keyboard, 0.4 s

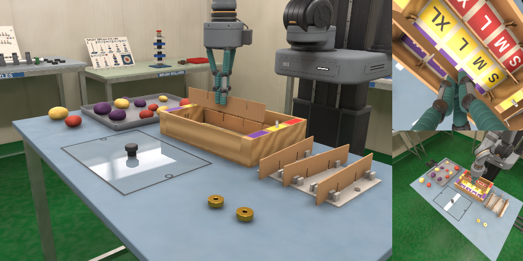R 69 211 893, 0 100 -1, 75 0 66, 7. Base. Camera 336, 0 32 95, 100 0 0

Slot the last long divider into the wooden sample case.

> a3 f2 w3 q1 x7
